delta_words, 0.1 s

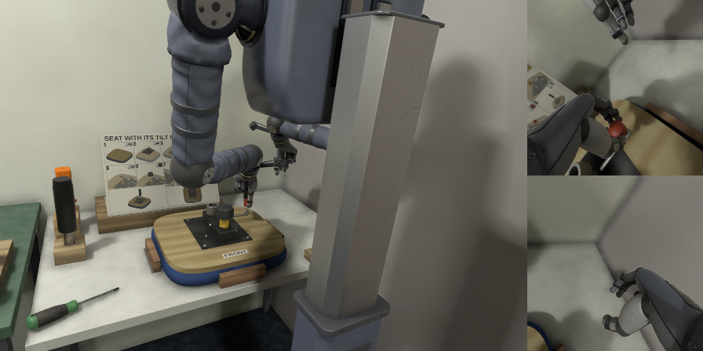R 95 368 1203, 0 100 0, 45 0 89, 41, tips 15 19 124, 24 75 125, 6 75 125, -10 40 66, -22 39 59. L -16 452 1066, 0 100 0, 13 0 -99, 22, tips 14 -26 124, 24 -63 125, 6 -64 126, -10 -43 56, -22 -42 51. Base. Camera 589, 3 31 95, 100 -8 0

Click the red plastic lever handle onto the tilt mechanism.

R right 0 close 1t500501500m500500500r500500499l500500500 L left 1 down 7 away 1 close 15t500493498i500502499m500505498r500500500l501501501 B500500500
